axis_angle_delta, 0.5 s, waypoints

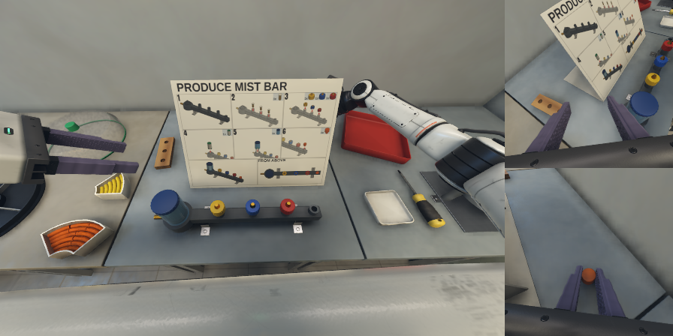R 699 -210 30, 43 56 -71, 79 -61 0, 24. L 402 273 190, 43 -53 -73, -78 -63 0, 70. Base. Head -3 54. Camera 143 -4 483, 59 -3 -81, -5 -100 0

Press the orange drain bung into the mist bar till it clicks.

right position: -15.3 -8.8 6.4; rotation: 0.09 0.04 1.00 22.0; gripper: 1.4
left position: 0.0 0.0 0.0
base: 0.0 0.0 0.0
head: 0.1 -0.1
